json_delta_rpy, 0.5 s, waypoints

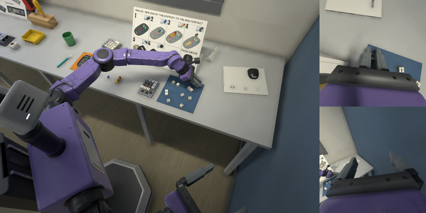R 411 -366 442, 100 3 -7, 3 -100 6, 94. L 738 150 29, 50 -44 -74, -66 -75 0, 15. Camera 281 -379 915, 19 49 -85, 88 -47 -6

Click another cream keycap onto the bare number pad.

{"right": {"position": {"x": 0.5, "y": 0.7, "z": 0.0}}, "left": {"position": {"x": -18.4, "y": 7.5, "z": 37.5}, "rotation": {"roll": 0.0, "pitch": 0.0, "yaw": 4.8}, "grip": 0.10}}
